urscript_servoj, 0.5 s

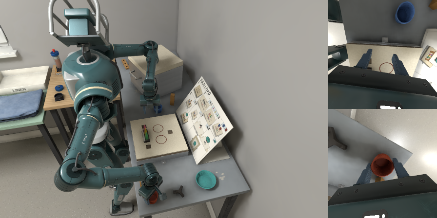R joints 92 109 -125 118 -108 61 -117, 224 -482 33, 1 0 -100, -76 -65 -1, 57. L joints 85 9 -100 113 82 -87 6, 303 -14 121, 2 10 -100, 99 -15 0, 57. Torso joints 478. Base. Camera 176 -957 1038, 16 71 -69, 98 -21 0
servoj([1.6048, 1.9048, -2.1808, 2.0670, -1.8854, 1.0669, -2.0380]) # right
rq_move(123) # right
servoj([1.4904, 0.1543, -1.7513, 1.9697, 1.4309, -1.5226, 0.1128]) # left
rq_move(123) # left
set_torso([0.478])
set_base([0.000, 0.000, 0.0000])

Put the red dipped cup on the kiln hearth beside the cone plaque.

servoj([1.6044, 1.9040, -2.1804, 2.0661, -1.8839, 1.0668, -2.0388]) # right
rq_move(137) # right
servoj([1.5046, 0.4057, -1.8743, 2.0069, 1.3154, -1.4976, -0.2294]) # left
rq_move(74) # left
set_base([0.000, 0.000, 0.0002])
